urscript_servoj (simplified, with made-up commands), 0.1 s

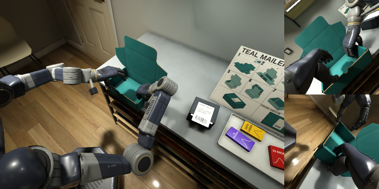R joints 26 62 -43 63 78 -98 -73, 559 -138 843, 7 4 -100, -10 99 3, 24, tips 15 29 124, 21 68 125, 4 67 125, -13 65 122, -28 66 109. L joints 17 64 -68 112 18 -93 57, 506 -7 934, 34 -7 -94, -92 19 -35, 57, tips 15 -11 124, 21 -82 125, 4 -83 126, -12 -83 122, -28 -86 109. Torso joints 460. Base. Camera 234 -447 1505, 42 42 -80, 68 -74 -3
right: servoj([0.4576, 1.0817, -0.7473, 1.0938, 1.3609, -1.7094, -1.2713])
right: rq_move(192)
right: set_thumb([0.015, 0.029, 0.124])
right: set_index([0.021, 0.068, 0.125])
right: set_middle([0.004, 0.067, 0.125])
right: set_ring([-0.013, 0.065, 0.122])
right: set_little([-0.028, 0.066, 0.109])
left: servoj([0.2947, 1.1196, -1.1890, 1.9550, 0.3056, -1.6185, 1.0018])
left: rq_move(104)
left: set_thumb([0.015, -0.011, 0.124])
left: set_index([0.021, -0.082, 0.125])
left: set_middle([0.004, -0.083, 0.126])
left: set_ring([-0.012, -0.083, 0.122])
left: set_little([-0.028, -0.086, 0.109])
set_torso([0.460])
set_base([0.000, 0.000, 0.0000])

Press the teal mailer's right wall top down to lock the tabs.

right: servoj([0.4407, 1.1008, -0.7423, 1.0433, 1.3681, -1.7052, -1.2922])
right: rq_move(234)
right: set_thumb([0.016, 0.046, 0.119])
right: set_index([0.020, 0.057, 0.122])
right: set_middle([0.004, 0.060, 0.123])
right: set_ring([-0.013, 0.063, 0.121])
right: set_little([-0.028, 0.064, 0.109])
left: servoj([0.1226, 1.1705, -1.2217, 1.8273, 0.1855, -1.6489, 1.0992])
left: set_index([0.021, -0.083, 0.125])
left: set_middle([0.004, -0.084, 0.126])
left: set_little([-0.028, -0.085, 0.109])
set_base([0.000, 0.000, 0.0002])
